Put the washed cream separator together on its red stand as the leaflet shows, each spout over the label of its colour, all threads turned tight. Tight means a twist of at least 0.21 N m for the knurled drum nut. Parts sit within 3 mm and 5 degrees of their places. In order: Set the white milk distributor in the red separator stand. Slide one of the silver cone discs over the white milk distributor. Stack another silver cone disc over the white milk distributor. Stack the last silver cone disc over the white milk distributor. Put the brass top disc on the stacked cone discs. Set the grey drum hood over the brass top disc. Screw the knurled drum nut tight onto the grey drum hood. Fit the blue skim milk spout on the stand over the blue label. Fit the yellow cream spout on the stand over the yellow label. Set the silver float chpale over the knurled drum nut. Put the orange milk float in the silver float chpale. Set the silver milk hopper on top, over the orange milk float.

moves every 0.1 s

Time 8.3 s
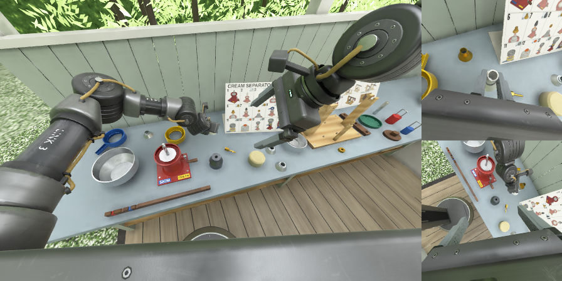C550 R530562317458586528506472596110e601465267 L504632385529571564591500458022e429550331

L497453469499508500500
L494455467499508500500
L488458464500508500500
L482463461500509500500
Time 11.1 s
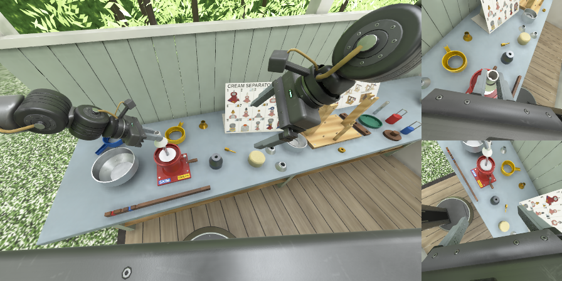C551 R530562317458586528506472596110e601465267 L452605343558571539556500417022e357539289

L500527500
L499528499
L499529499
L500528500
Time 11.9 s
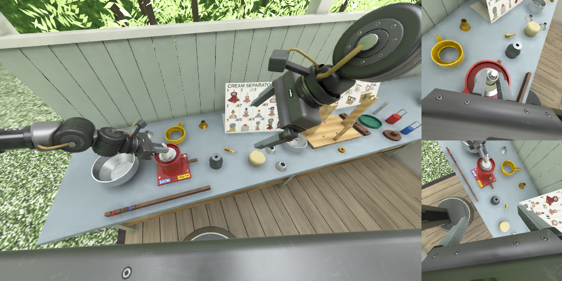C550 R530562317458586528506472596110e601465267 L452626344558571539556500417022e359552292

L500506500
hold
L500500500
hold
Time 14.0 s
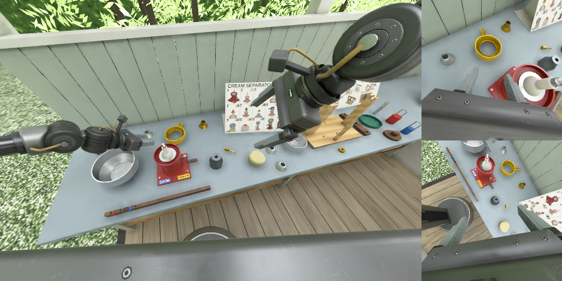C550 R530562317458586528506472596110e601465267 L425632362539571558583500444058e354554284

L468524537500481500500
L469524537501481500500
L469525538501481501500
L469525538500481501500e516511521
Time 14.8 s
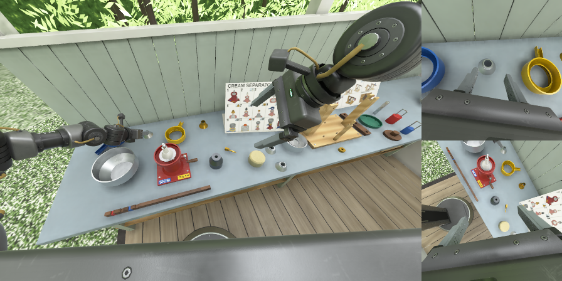C550 R530562317458586528506472596110e601465267 L401650390507571570600499491058e365565297

L490507511
L497502503500498501500
hold
hold
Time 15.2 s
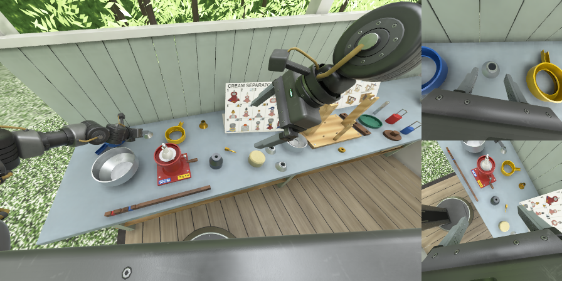C550 R530562317458586528506472596110e601465267 L399652392504571570600500494058e367566299

L502507507
L503514515
L504519520
L503519521
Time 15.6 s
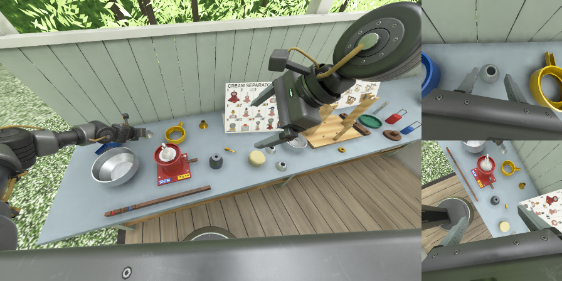C550 R530562317458586528506472596110e601465267 L401657398504571570600500494058e371570303

L502518518
L501514515
L501508509
hold
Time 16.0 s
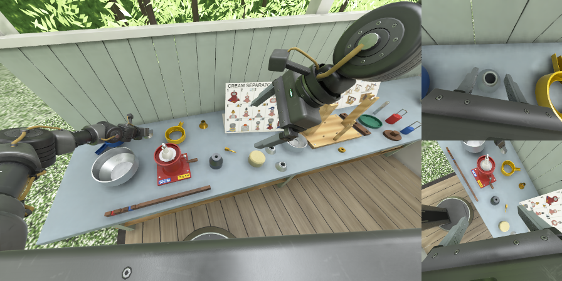C550 R530562317458586528506472596110e601465267 L401662403504571570600500494058e378575307

hold
hold
L499500499501500500460
L499500500500500500460
L500500500500500500460
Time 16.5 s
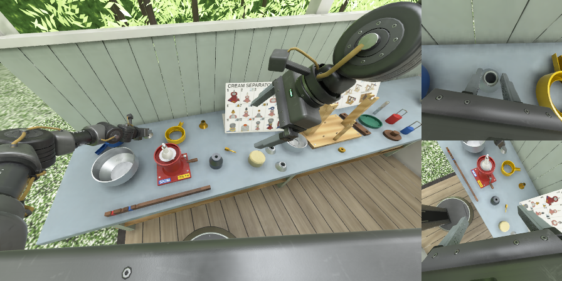C550 R530562317458586528506472596110e601465267 L401662403504571571600500494033e378575307

L501499500500500500460
hold
hold
L500495500
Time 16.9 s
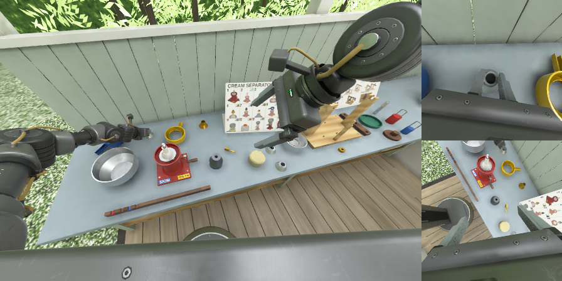C550 R530562317458586528506472596110e601465267 L401662403504571571600500494028e378575307

L500484500
L502470497500502500500
L506458493500504500500
L511451489500507499500e481466492
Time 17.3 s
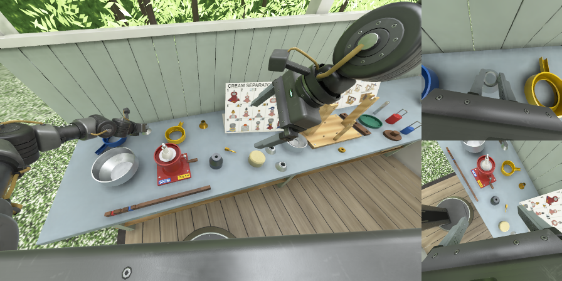C550 R530562317458586528506472596110e601465267 L403649401507570571600500490028e373568305

L515448486500510499500
L516450484500511500500
L517451484500511500500
L518450483500512500500
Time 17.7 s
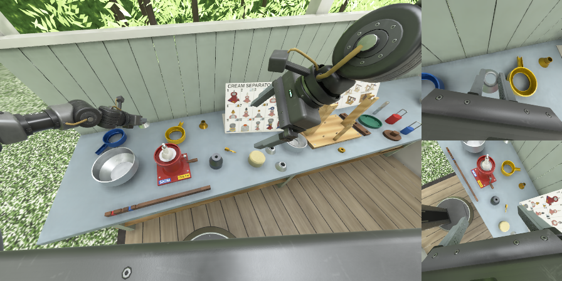C550 R530562317458586528506472596110e601465267 L409629395518570569597500475028e365555300

L520452480499512500500
L524455477499513500500
L527460473500513500500
L531467469500513500500e492480488
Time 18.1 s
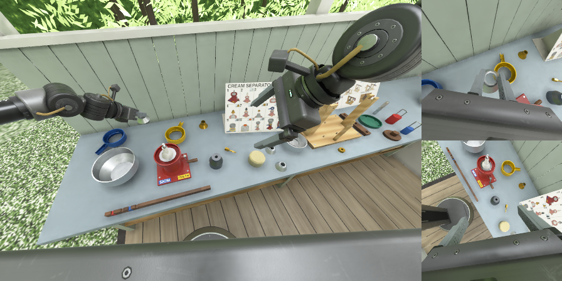C550 R530562317458586528506472596110e601465267 L419611384529570565591501459028e360545294

L534475465500513500500e494482490
L532484467499512500500e496488493
L527493473499509499500
L518498483500505499500
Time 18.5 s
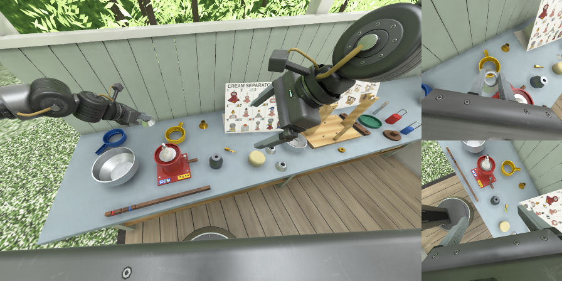C550 R530562317458586528506472596110e601465267 L431605372538570560584500446028e358540291

L508500492500502500500
hold
hold
hold
B496500500
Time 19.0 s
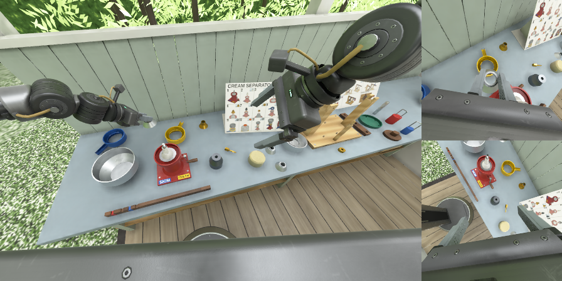C550 R530562317458586528506472596110e601465267 L432605371539570559584500445028e359540291

B483500500
B467500499
B456500494
B454501492
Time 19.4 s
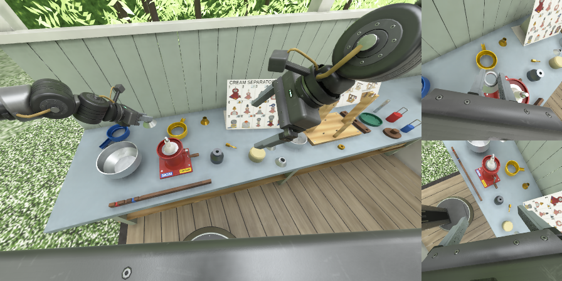C551 R530562316458586527506472596110e602465266 L432606371539571559584500445028e359540290

B461501493
B478501495
L500505507
hold
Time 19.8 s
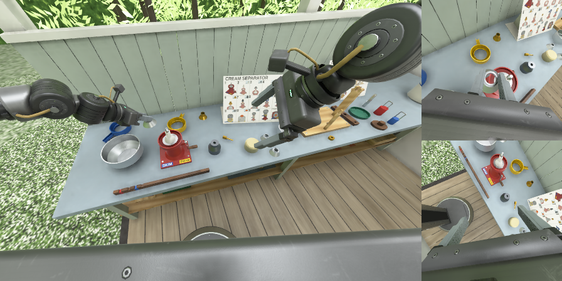C550 R530561317458586529506471596110e601465269 L432604372539570560584501445028e358540293

hold
hold
hold
hold
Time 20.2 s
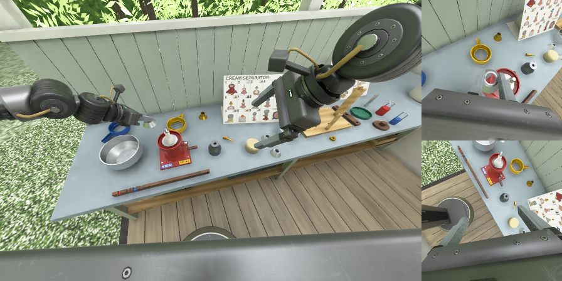C550 R530562317458586528506472596110e601465267 L432605371539570559584500445028e359540291

hold
hold
hold
hold
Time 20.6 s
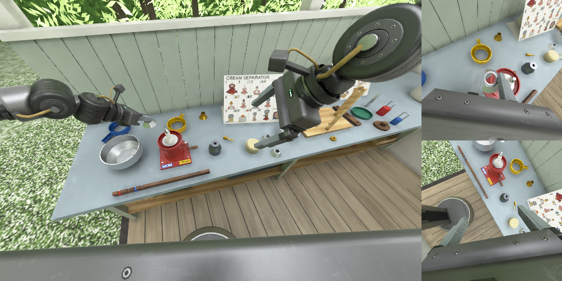C551 R530562317458586528506472596110e601465266 L432605371539571559584500445028e359540290

L511499495 B500500500
L522500493
L534502492
L540503490
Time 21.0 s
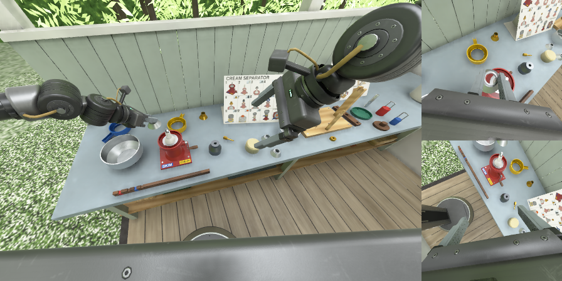C550 R530562317458586528506472596110e601465267 L440606369539570559584500445028e362540295

L536509491
L524516493
L511523496e507511508
L502527498
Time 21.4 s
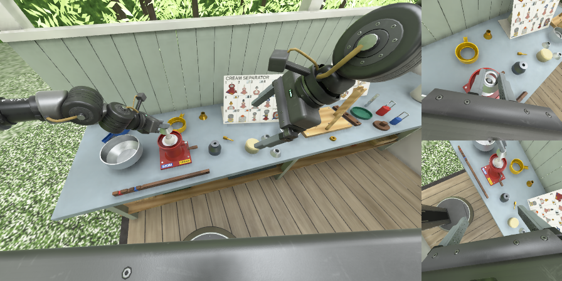C550 R530562317458586528506472596110e601465267 L451612366539571559584500445028e368543302

L499528500
L500528500
L501524500
L500521500
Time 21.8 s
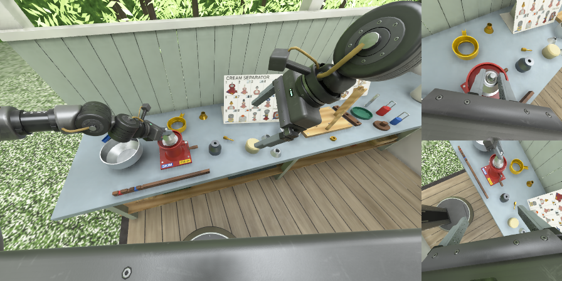C550 R530561317458586528506472596110e601465266 L451623366539571559584500445028e368550303

L500516500
L499512500
L500507500
hold
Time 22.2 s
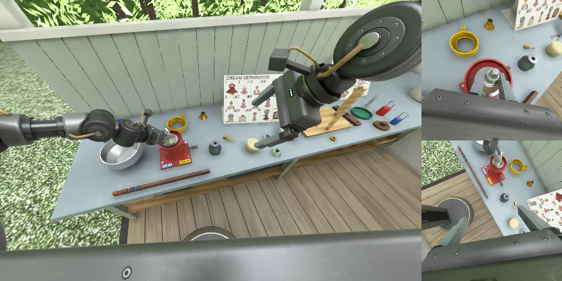C550 R530561317458586528506472596110e601465266 L451628366539570559584500445028e368555303

hold
hold
R500500500500500500460 L500500499500500500522
R500500500500500500460
R500500500500500500460 L500500500
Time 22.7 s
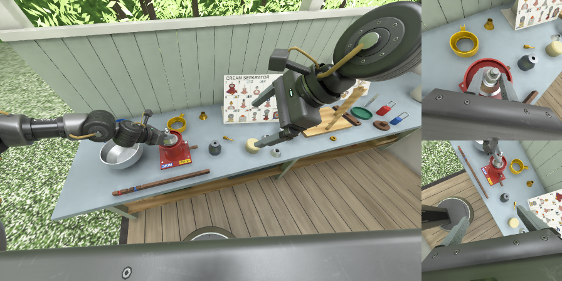C550 R530561317458586528506472596099e601465267 L451628366539570559584500445043e368555303

R500500500500500500460
hold
hold
hold
